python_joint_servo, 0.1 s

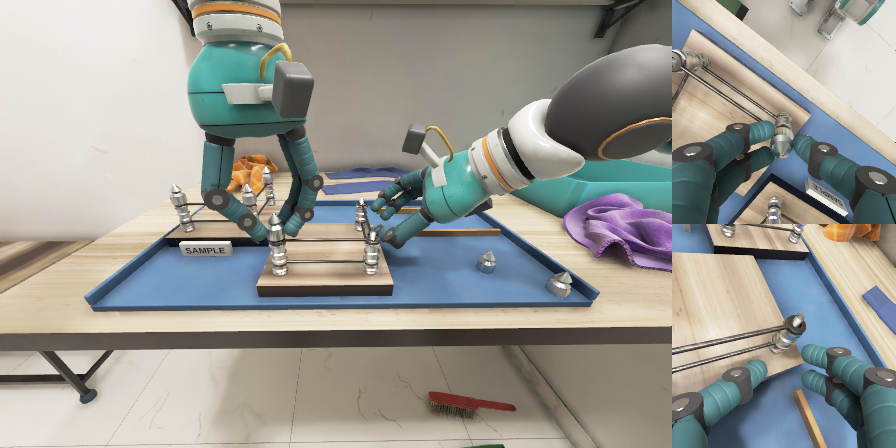R joints 68 66 -65 126 -147 41 -75, 496 -72 51, 53 55 -64, 85 -36 39, 27, tips 0 -22 145, 12 22 147, -12 22 147. L joints 99 50 -72 118 -93 88 -147, 404 63 95, 1 -2 -100, -55 83 -2, 14, tips 0 16 146, 12 -15 147, -12 -15 146. Torso joints 422. Base. Head -1 28. Camera 192 -1 203, 89 -1 -46, -1 -100 0
right.servo_j([1.182, 1.159, -1.130, 2.199, -2.560, 0.720, -1.302])
right.gripper.move(0.027)
right.move_thumb(0.000, -0.022, 0.145)
right.move_index(0.012, 0.022, 0.147)
right.move_middle(-0.012, 0.022, 0.147)
left.servo_j([1.734, 0.873, -1.251, 2.057, -1.624, 1.537, -2.567])
left.gripper.move(0.014)
left.move_thumb(0.000, 0.016, 0.146)
left.move_index(0.012, -0.015, 0.147)
left.move_middle(-0.012, -0.015, 0.146)
torso.move(0.422)
base.move(0.000, 0.000, 0.000)
head.move(-0.013, 0.481)

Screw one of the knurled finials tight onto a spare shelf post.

right.servo_j([1.179, 1.154, -1.133, 2.190, -2.564, 0.719, -1.305])
right.gripper.move(0.028)
right.move_thumb(0.000, -0.023, 0.146)
right.move_index(0.012, 0.021, 0.147)
right.move_middle(-0.012, 0.021, 0.147)
left.servo_j([1.729, 0.858, -1.241, 2.045, -1.624, 1.562, -2.096])
left.gripper.move(0.024)
left.move_thumb(0.000, 0.022, 0.146)
left.move_index(0.012, -0.020, 0.147)
left.move_middle(-0.012, -0.019, 0.146)
head.move(-0.012, 0.479)
